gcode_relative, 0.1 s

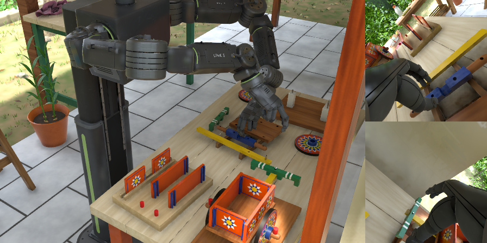R 568 -17 235, 0 0 -100, 100 0 0, 81, tips 13 -11 103, 20 89 104, 5 90 105, -9 33 56, -18 32 50. L 437 141 69, 0 0 -100, 14 99 0, 31, tips 13 -18 104, 20 -61 105, 5 -61 105, -8 -34 56, -17 -33 50. Base. Camera 919 -978 872, -47 70 -54, 83 55 0

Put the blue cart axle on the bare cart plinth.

T2 G91 G1 X-0.2 Y0.3 Z-7.4 A0.0 B0.0 C0.0 S26.6
T2 M100 (thumb) -0.1 -2.1 0.0
T2 M100 (index) 0.0 2.1 0.0
T2 M100 (middle) 0.0 2.5 0.0
